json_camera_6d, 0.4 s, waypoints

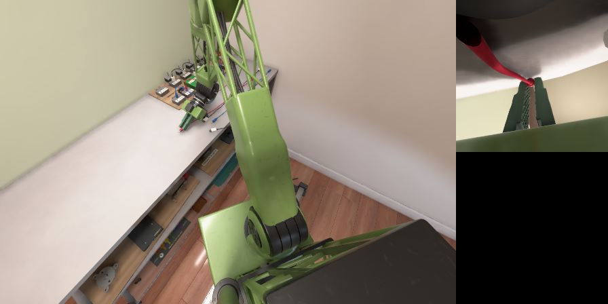R -232 -112 831, -55 84 4, 77 52 -37, 11. Base. Head -20 55. Camera 632, 0 -57 -82
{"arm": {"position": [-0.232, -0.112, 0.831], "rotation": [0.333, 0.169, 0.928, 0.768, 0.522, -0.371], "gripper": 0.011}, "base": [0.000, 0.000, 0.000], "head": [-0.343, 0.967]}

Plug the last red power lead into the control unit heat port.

{"arm": {"position": [-0.229, -0.176, 0.768], "rotation": [0.431, -0.127, 0.893, 0.821, 0.466, -0.330], "gripper": 0.000}, "base": [0.000, 0.000, 0.000], "head": [-0.341, 0.967]}
